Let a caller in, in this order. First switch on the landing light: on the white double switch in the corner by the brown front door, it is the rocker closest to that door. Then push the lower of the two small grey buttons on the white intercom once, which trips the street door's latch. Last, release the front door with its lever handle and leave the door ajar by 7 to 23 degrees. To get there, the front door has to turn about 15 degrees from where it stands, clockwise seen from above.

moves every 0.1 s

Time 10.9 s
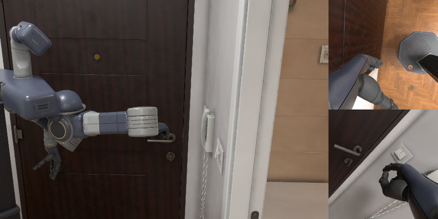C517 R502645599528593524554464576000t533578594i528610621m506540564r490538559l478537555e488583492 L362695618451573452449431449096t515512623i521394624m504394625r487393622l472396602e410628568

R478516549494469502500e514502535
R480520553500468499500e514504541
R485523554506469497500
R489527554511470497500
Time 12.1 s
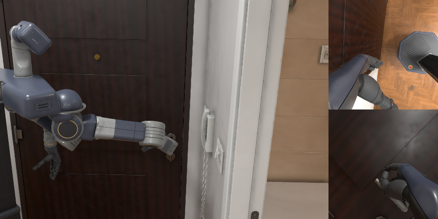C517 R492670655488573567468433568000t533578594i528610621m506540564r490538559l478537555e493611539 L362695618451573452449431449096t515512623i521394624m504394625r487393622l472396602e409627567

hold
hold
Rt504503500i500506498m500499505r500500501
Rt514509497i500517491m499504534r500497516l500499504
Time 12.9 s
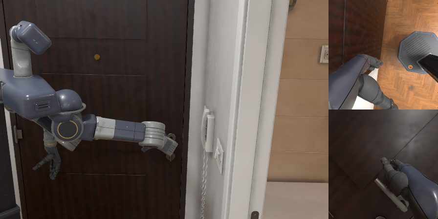C517 R492670655488573567469433568025t557601577i527639602m504644612r483625614l465595604e493612539 L362695618451573452449431449096t515512623i521394624m504394625r487393622l472396602e409627568

Rt499506492i500505495m500514489r499526486
Rt500501498i499495503m500496503r501503497
Rt504497502i498472514m500478513r501492505
Rt506494505i497451510m500456512r502470510l502486507
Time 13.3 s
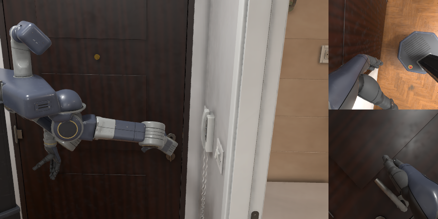C517 R492670655488573567469433568017t557604574i526630607m504641613r483635606l461618591e493612539 L362695618451573452449431449096t515512623i521394624m504394625r487393622l472396602e409627568

Rt507493505i498453500m501448501r503451505l505465508
Rt505494504i499470492m501461493r503455495l506457499
Rr501476492l504471495
Rm500493496
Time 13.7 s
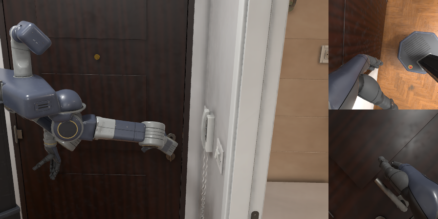C517 R492670655488573567469433568000t564596579i523581605m505586612r486581607l468572594e493612539 L362695618451573452449431449096t515512623i521394624m504394625r487393622l472396602e409627568

Rr500497498l501496497
R498499502
R498500513500499500500l500498498
R499502525
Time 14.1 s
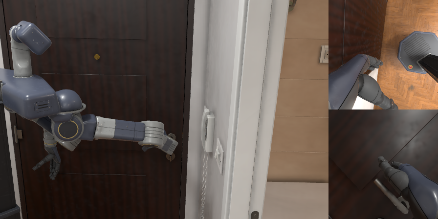C517 R492670659487573567468433567000t564595580i523581605m505584611r487579606l468569591e493612542 L362695617451573452449431449096t515512623i521394624m504394625r487393622l472396602e409627568

R498507525
R498512519
R498518510
R499522502500500499500
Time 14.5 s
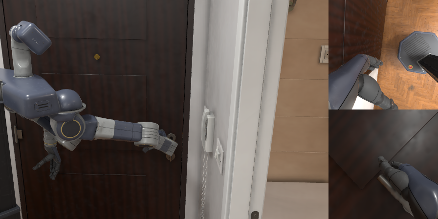C517 R492677666487574567468433567000t564595580i523581605m505584611r487579606l468568591e488617552 L362695618451573452449431449096t515512623i521394624m504394625r487393622l472396602e409627568

R501523499500500495500
R502522499500500491500
R505520499500500484500
R509518500500500478500
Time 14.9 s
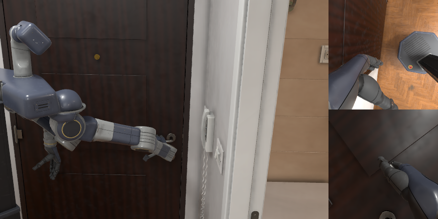C517 R495686666501574567456440567000t564595580i523582605m505584611r487579606l468568591e485623555 L362695617451573452449431449096t515512623i521394624m504394625r487393622l472396602e409627568

R512518499500500474500
R515517499500501473500i500498500
R516515499500501475500
R515513499500500478500
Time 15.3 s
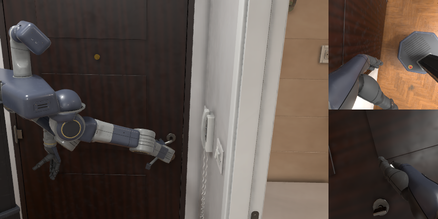C517 R501692666525570567439458567000t564595580i523582605m505584611r487579606l468568591e484625554 L362695617451573452449431449096t515512623i521394624m504394625r487393622l472396602e409627568

R511509499499500484500i499497500
R507506497499501490500
R504504491e505500492
R502503484500502498500i501497501e508500484
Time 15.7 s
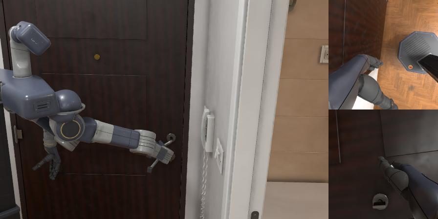C517 R504694664536566566434468568000t564595580i522581605m505584611r487579606l468568591e485626553 L362696618451573452449431449096t515512623i521394624m504394625r487393622l472396602e409627568

R502502475500504498500e511502472
R501502467500505499500i501496501
R498502458500505501500
R494500452501505503500i501494499
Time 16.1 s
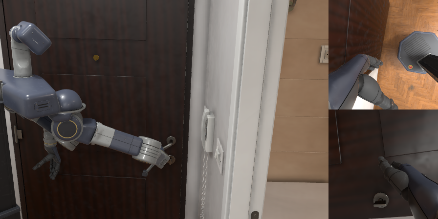C517 R503694651540567562441467574000t564595580i522582606m505584611r487579606l468568591e489627537 L362696618451572452449431449096t515512623i521394624m504394625r487393622l472396602e409627568

R489497450502505508500i502494499
R485495452502505513500
R483494457502506515500i501495500
R482493463503506517500
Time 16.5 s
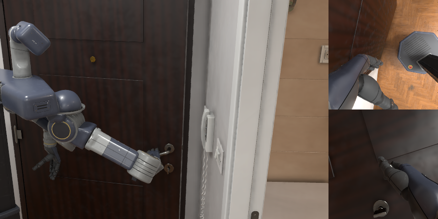C517 R496691633534571562453455576000t564595580i524579605m505584611r487579606l468568591e488631513 L362695617451573452449431449096t515512623i521394624m504394625r487393622l472396602e409627567

R482493469503505517500
R483492473503504516500i500499500
R485491479503504515500m499503501
R487491486502503515500i499501500m499504501
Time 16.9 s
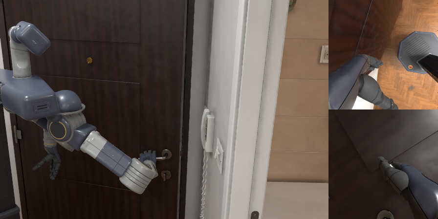C517 R487686619518574565473440575000t565595580i524578605m505581610r487577606l468568591e484632498 L362695617451573452449431449096t515512623i521394624m504394625r487393622l472396602e410628568

R489490491502502515500m499505501
R491491495502502513500i499501500
R494494498501501508500i500501500m500505501
hold
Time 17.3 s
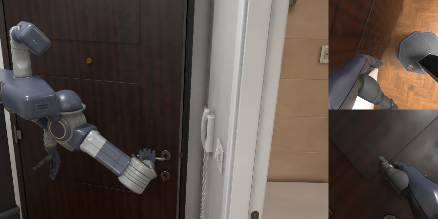C517 R484683617508574567484435574000t565595580i523580605m505584611r487579606l468568591e483630495 L362695618451572452449431449096t515512623i521394624m504394625r487393622l472396602e409628568

hold
R497489500501500502500
R497479500501500503500
R497472498501500502500i500501500m500499500
